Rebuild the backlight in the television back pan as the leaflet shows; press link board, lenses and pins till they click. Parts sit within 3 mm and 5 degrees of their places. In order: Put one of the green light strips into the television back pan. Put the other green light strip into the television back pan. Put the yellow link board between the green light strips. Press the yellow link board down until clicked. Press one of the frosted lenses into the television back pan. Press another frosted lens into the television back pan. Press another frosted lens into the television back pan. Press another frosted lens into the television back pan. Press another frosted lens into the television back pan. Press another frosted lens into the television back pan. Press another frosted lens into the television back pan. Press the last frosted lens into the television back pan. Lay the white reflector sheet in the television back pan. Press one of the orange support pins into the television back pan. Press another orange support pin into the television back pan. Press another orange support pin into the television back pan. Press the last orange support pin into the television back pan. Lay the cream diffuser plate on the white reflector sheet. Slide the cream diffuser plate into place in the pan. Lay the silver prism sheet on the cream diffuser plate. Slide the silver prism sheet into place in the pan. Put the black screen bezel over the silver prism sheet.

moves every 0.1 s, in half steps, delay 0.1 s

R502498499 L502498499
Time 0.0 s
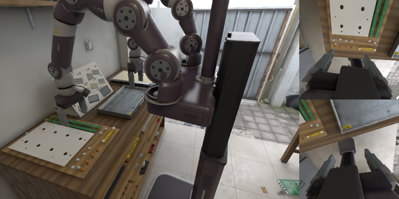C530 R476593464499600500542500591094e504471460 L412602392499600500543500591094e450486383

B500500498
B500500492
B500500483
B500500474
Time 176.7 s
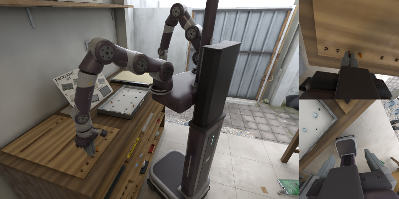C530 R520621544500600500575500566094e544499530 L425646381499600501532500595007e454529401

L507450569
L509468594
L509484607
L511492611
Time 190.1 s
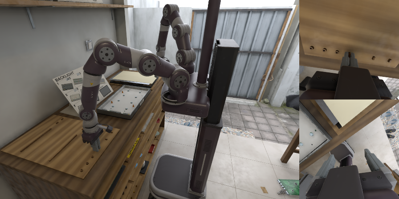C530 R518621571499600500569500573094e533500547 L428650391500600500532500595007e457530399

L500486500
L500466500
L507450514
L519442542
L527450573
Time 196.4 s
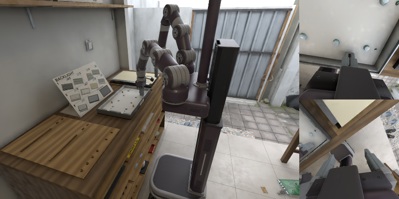C530 R518622571499600500569501573094e533500547 L479650538499600500531500595007e498545491

hold
hold
L501502497
L501504497
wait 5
L503504497
L502504495
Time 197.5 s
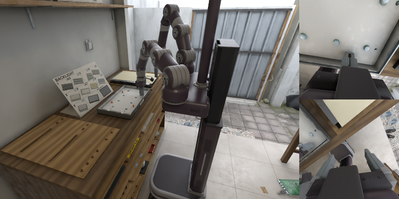C530 R518621571499600500569501573094e533500547 L479650538499600500531500595007e498545491

L501504496
L499504496
hold
hold
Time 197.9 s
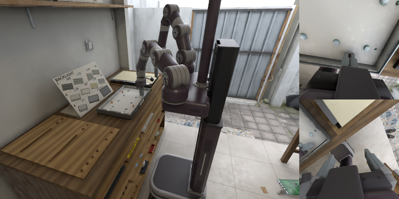C530 R518622571499600500569501573094e533500547 L479650538500600500532500595007e498545491

L499504498
L498504501
L500504500
L502504499501500502500
L504504499
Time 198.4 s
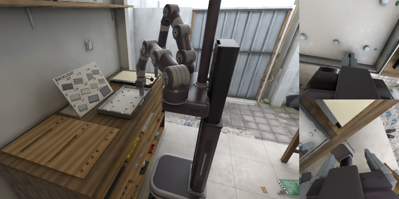C530 R518621571499600500568501573094e533500547 L479650539499600500531500595007e498546491

L506506498
L507504495
L506504494
L506504492
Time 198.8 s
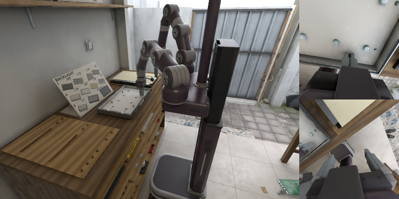C530 R518621571499600500568500573094e533500547 L479650539498600500531500595007e499545491

L502504495
hold
L501506496
hold
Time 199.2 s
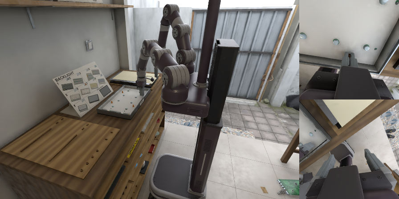C530 R518622571499600500569501573094e533500547 L479650539499600500531500595007e499545491

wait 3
L502506495
L502508495
L501510496
L501512496
